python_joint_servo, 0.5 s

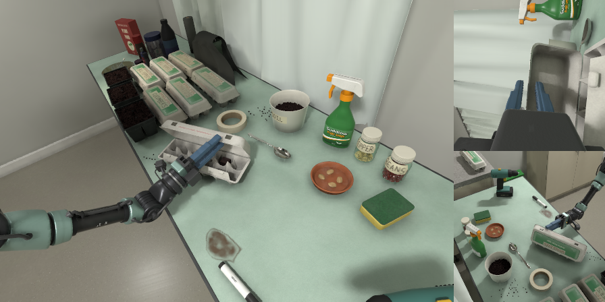R joints -103 -19 37 67 21 48 89, 359 305 124, 58 80 17, 5 18 -98, 18. Torso joints 759. Camera 542 -153 560, -24 68 -70, 97 20 -14
arm.servo_j([-1.803, -0.340, 0.654, 1.169, 0.360, 0.836, 1.551])
arm.gripper.move(0.018)
torso.move(0.759)

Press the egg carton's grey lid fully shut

arm.servo_j([-1.647, -0.514, 0.494, 1.446, 0.472, 0.639, 1.469])
